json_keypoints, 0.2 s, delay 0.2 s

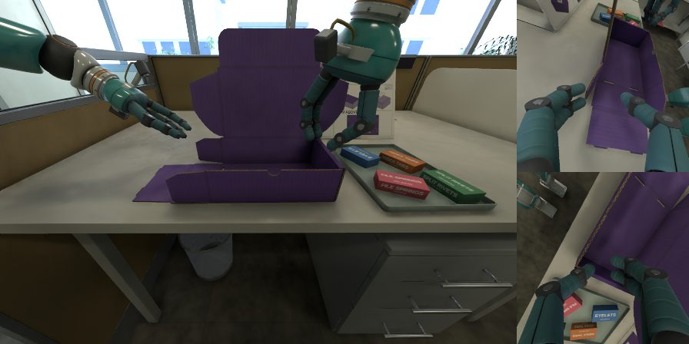R 469 -111 120, 11 17 -98, 79 58 19, 22, tips 0 -20 145, 12 19 147, -12 19 146. L 578 183 92, -3 -80 -59, -97 -13 23, 50, tips 0 35 146, 12 -33 146, -12 -32 146. Base. Head 0 32. Camera 191 0 224, 85 0 -53, 0 -100 0
{"right": {"points": [456.0, -130.6, 237.3, 452.4, -122.8, 115.8, 485.6, -98.6, 123.6], "thumb": [0.0, -20.0, 145.0], "index": [11.5, 18.8, 146.8], "middle": [-11.5, 18.9, 146.3]}, "left": {"points": [582.2, 279.2, 163.2, 544.7, 178.1, 100.0, 612.2, 187.1, 84.2], "thumb": [0.0, 34.6, 145.5], "index": [11.5, -32.5, 146.4], "middle": [-11.5, -32.4, 146.3]}, "base": [0.0, 0.0, 0.000], "head": [-0.001, 0.559]}

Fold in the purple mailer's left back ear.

{"right": {"points": [462.2, -112.2, 223.3, 426.8, -93.2, 108.3, 467.4, -84.6, 104.8], "thumb": [0.0, -20.3, 145.1], "index": [11.5, 18.7, 146.9], "middle": [-11.5, 18.3, 146.3]}, "left": {"points": [597.1, 282.8, 138.7, 560.3, 178.9, 79.7, 627.4, 188.5, 62.3], "thumb": [0.0, 34.2, 145.5], "index": [11.5, -32.2, 146.0], "middle": [-11.5, -32.5, 145.8]}, "base": [-0.1, 0.0, 0.000]}
